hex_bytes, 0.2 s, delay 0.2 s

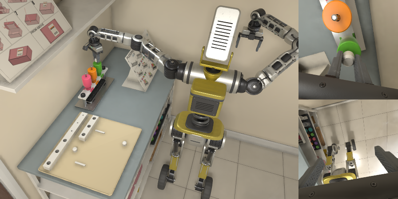R 616 835 1327, 0 100 0, 95 0 -30, 110. L -338 1010 1419, -2 100 0, -67 -1 74, 25. Base. Camera 1250, 1 70 72, 100 -2 0

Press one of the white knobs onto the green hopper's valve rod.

8008008008008008000008028047B7800800800FFF800800800
